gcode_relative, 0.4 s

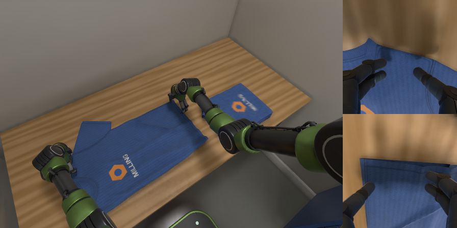R 682 -304 877, -1 0 -100, -99 -15 1, 84, tips 0 -51 146, 12 50 147, -12 50 147. L 678 306 877, -1 0 -100, 98 -20 -1, 44, tips 0 31 146, 12 -30 147, -12 -30 147. Base. Camera 161 123 1769, 46 -34 -82, -57 -82 3

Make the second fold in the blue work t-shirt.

T1 G91 G1 X0.3 Y2.3 Z-21.1 A0.0 B0.1 C-1.5 S84.7
T2 G91 G1 X0.9 Y2.5 Z-20.9 A-0.1 B0.7 C1.1 S44.1
